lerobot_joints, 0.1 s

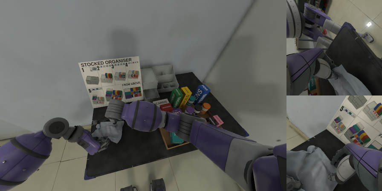R joints 64 9 -69 96 21 -83 60, 423 105 789, -22 6 -97, 95 24 -21, 24, tips 15 27 124, 24 66 125, 6 66 125, -10 40 66. L joints 31 52 -30 115 87 -78 -142, 332 150 796, 40 -49 -77, 90 36 24, 0, tips 12 -41 126, 25 -48 125, 7 -52 127, -10 -43 56. Torso joints 440. Base. Head -11 50. Camera 158 -14 1319, 63 -12 -77, -18 -98 0
{"right_j1.pos": 63.6, "right_j2.pos": 8.8, "right_j3.pos": -69.3, "right_j4.pos": 95.8, "right_j5.pos": 21.1, "right_j6.pos": -82.7, "right_j7.pos": 60.0, "right_grip.pos": 25, "right_thumb_x.pos": 15.2, "right_thumb_y.pos": 27.2, "right_thumb_z.pos": 124.1, "right_index_x.pos": 23.7, "right_index_y.pos": 66.4, "right_index_z.pos": 125.1, "right_middle_x.pos": 6.4, "right_middle_y.pos": 66.3, "right_middle_z.pos": 125.2, "right_ring_x.pos": -10.0, "right_ring_y.pos": 39.9, "right_ring_z.pos": 66.3, "left_j1.pos": 31.4, "left_j2.pos": 52.2, "left_j3.pos": -30.4, "left_j4.pos": 114.6, "left_j5.pos": 86.5, "left_j6.pos": -77.8, "left_j7.pos": -142.4, "left_grip.pos": 0, "left_thumb_x.pos": 12.2, "left_thumb_y.pos": -41.3, "left_thumb_z.pos": 125.6, "left_index_x.pos": 24.9, "left_index_y.pos": -47.8, "left_index_z.pos": 125.0, "left_middle_x.pos": 7.1, "left_middle_y.pos": -51.8, "left_middle_z.pos": 126.8, "left_ring_x.pos": -10.0, "left_ring_y.pos": -42.8, "left_ring_z.pos": 56.1, "t1.pos": 440.1, "forward.pos": 0.0, "left.pos": 0.0, "turn_left.pos": 0.0, "pan.pos": -10.6, "tilt.pos": 50.0}

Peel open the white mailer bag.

{"right_j1.pos": 62.7, "right_j2.pos": 8.6, "right_j3.pos": -69.7, "right_j4.pos": 94.5, "right_j5.pos": 20.0, "right_j6.pos": -81.4, "right_j7.pos": 60.4, "right_grip.pos": 25, "right_thumb_x.pos": 15.3, "right_thumb_y.pos": 27.0, "right_thumb_z.pos": 124.1, "right_index_x.pos": 23.8, "right_index_y.pos": 65.7, "right_index_z.pos": 125.1, "right_middle_x.pos": 6.5, "right_middle_y.pos": 65.8, "right_middle_z.pos": 124.9, "right_ring_x.pos": -10.0, "right_ring_y.pos": 40.6, "right_ring_z.pos": 66.6, "left_j1.pos": 31.4, "left_j2.pos": 52.2, "left_j3.pos": -30.4, "left_j4.pos": 114.6, "left_j5.pos": 86.5, "left_j6.pos": -77.8, "left_j7.pos": -142.4, "left_grip.pos": 0, "left_thumb_x.pos": 16.5, "left_thumb_y.pos": -64.8, "left_thumb_z.pos": 116.9, "left_index_x.pos": 20.2, "left_index_y.pos": -39.0, "left_index_z.pos": 121.3, "left_middle_x.pos": 5.2, "left_middle_y.pos": -39.7, "left_middle_z.pos": 120.4, "left_ring_x.pos": -10.0, "left_ring_y.pos": -42.1, "left_ring_z.pos": 55.8, "t1.pos": 440.1, "forward.pos": 0.0, "left.pos": -0.2, "turn_left.pos": 0.0, "pan.pos": -10.5, "tilt.pos": 50.0}
